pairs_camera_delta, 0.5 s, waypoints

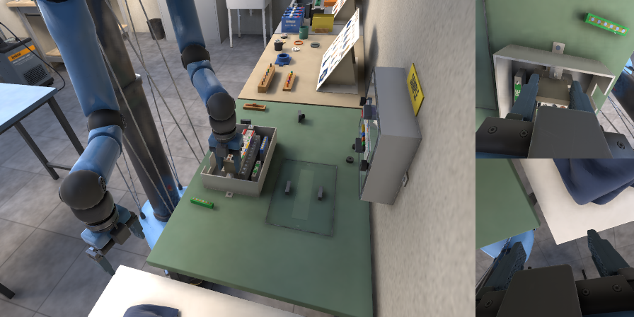R -274 223 695, 8 74 67, -45 63 -64, 94. L -26 24 922, 8 73 68, -95 -13 27, 47. Base. Camera 738, -8 -74 -67

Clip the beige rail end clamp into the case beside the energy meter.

R: position x=+0 y=+0 z=+0 | L: position x=+5 y=+35 z=+36 rotation rx=+0.2 ry=+0.3 rz=+0.2 grip=-11 | base forward=+0 left=+0 turn_left=+0.0
